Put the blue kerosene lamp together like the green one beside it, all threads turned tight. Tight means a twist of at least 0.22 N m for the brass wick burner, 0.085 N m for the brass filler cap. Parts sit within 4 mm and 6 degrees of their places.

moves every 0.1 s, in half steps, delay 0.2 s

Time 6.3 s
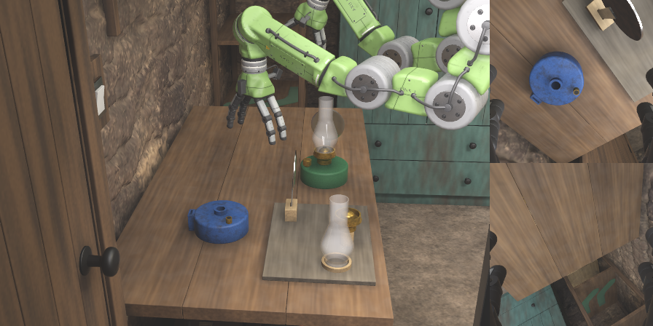C525 R536619701469591528414460533126t518426647i518574647m482574647r482426647e600611644 L502640595500600501568500427126t518574647i518426647m482426647r482574647e564599554

R495502488517486488500 L534498494500508500500t500494500i500506500m500506500r500494500
R482506481535470473500 L568500492500516500500t500489500i500511500m500511500r500489500
R472506469553454457500 L598502486500522500500t500488500i500512500m500512500r500488500
R466502461564444447500 L617502485500526500500t500491500i500511500m500511500r500489500
R459502455567438442500 L626508481498528500500t500493500i500511500m500511500r500489500
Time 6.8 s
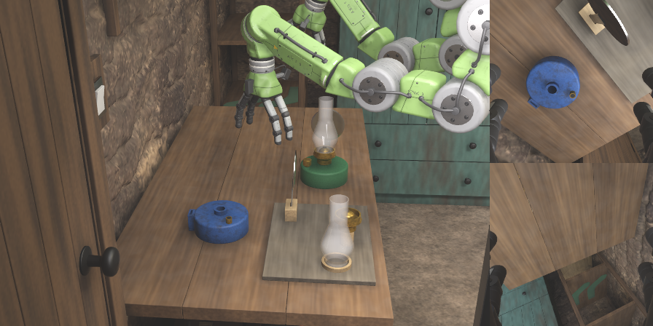C525 R535619700473590535408465520126t518426647i518574647m482574647r482426647e599611641 L508640594500600501564501423121t518568647i518432647m482432647r482568647e570600552

R452500458567434442500 L625518483498528500500t500495500i500511500m500511500r500489500
R444498458565434442500 L621532486499528498500t500495500i500511500m500511500r500489500
R438496457565434442500 L614548486499530498500t500494500i500511500m500511500r500489500
R433496453566434440500e514512468 L595572488499530498500t500493500i500511500m500511500r500489500
R428498450568434440500e517514473 L574596491499528498500t500492500i500511500m500511500r500489500e530534476
